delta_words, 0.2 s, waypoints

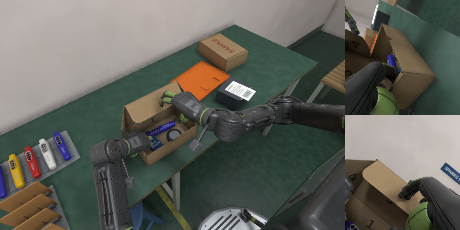R -25 514 444, -48 75 45, -56 -66 50, 60, tips 15 9 124, 24 81 125, 6 87 124, -10 40 66, -21 39 60. L -148 651 378, -24 90 36, -83 0 -56, 44, tips 15 -17 124, 24 -76 125, 6 -76 125, -10 -40 65, -21 -39 59. Base. Camera 1445, -2 77 64, 100 3 0

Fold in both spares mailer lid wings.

R left 10 down 14 away 16 tipnear 1 close 3t500500500i500503501m500494501r500500500l500500500 L left 1 down 12 near 1 tipnear 1 close 1t500500500i500500500m500500499r500499506l500501500 B500500500
